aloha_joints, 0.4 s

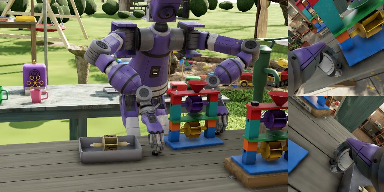R joints 117 41 -120 87 47 -37 72, 616 -199 31, 0 0 -100, 100 7 0, 42, tips 15 18 124, 23 75 125, 6 75 125, -10 40 66. L joints 115 52 -124 126 22 -65 105, 454 171 31, 0 -1 -100, -100 -7 0, 42, tips 15 -18 124, 24 -75 125, 6 -76 125, -10 -40 66. Torso joints 383. Base. Camera 2097 -772 665, -91 32 -25, 32 95 4
[2.009, 0.902, -2.160, 2.191, 0.386, -1.137, 1.824, 0.44, 0.015, -0.018, 0.124, 0.024, -0.075, 0.125, 0.006, -0.076, 0.125, -0.010, -0.040, 0.066, 2.046, 0.723, -2.096, 1.525, 0.820, -0.644, 1.263, 0.44, 0.015, 0.018, 0.124, 0.023, 0.075, 0.125, 0.006, 0.075, 0.125, -0.010, 0.040, 0.066, 0.383, 0.000, 0.000, 0.000]

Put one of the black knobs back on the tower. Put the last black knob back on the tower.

[1.970, 0.891, -2.160, 2.161, 0.351, -1.125, 1.839, 0.32, 0.015, -0.025, 0.124, 0.023, -0.069, 0.125, 0.006, -0.070, 0.125, -0.010, -0.040, 0.065, 2.010, 0.712, -2.087, 1.499, 0.791, -0.630, 1.277, 0.30, 0.015, 0.026, 0.124, 0.023, 0.069, 0.125, 0.006, 0.068, 0.125, -0.010, 0.041, 0.067, 0.383, 0.000, 0.000, 0.000]
